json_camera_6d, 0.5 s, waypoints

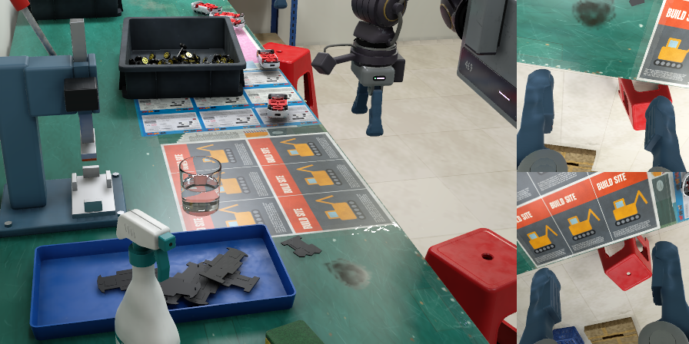R 37 -347 1430, -3 89 46, -14 -46 88, 72. L 168 -85 1113, -3 89 46, -14 -46 88, 72. Base. Camera 713, 3 -89 -46
{"right": {"position": [0.037, -0.347, 1.430], "rotation": [-0.990, 0.040, -0.136, -0.139, -0.461, 0.876], "gripper": 0.072}, "left": {"position": [0.168, -0.085, 1.113], "rotation": [-0.990, 0.041, -0.136, -0.140, -0.461, 0.876], "gripper": 0.072}, "base": [0.000, 0.000, 0.000]}

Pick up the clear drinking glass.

{"right": {"position": [0.036, -0.348, 1.430], "rotation": [-0.990, 0.041, -0.136, -0.139, -0.461, 0.876], "gripper": 0.072}, "left": {"position": [0.167, -0.085, 1.114], "rotation": [-0.990, 0.041, -0.136, -0.140, -0.461, 0.876], "gripper": 0.072}, "base": [0.064, -0.043, -0.247]}
